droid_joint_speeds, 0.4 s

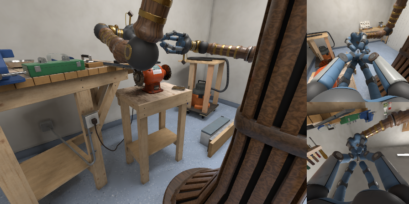R joints -47 -24 43 114 112 -60 -117, 517 -71 1129, 38 92 14, -51 8 86, 20, tips 0 -20 179, 20 0 179, 0 20 179, -20 0 179. L joints 22 17 -27 93 95 -107 60, 542 -14 1137, -38 -91 -14, -70 19 69, 0, tips 0 10 179, 10 0 179, 0 -10 179, -10 0 179. Torso joints 530. Base. Camera -150 569 1123, 71 -59 -39, -64 -77 -1

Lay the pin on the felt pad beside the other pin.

[0.00, 0.00, 0.00, 0.00, 0.00, 0.00, 0.00, 0.93, 0.000, 0.014, -0.001, -0.012, 0.000, 0.000, 0.000, -0.012, 0.000, 0.016, 0.001, 0.000, 0.00, 0.00, 0.00, 0.00, 0.00, 0.00, 0.00, 1.00, 0.000, 0.000, 0.000, 0.000, 0.000, 0.000, 0.000, 0.000, 0.000, 0.000, 0.000, 0.000, 0.000, 0.000, 0.000, 0.000]
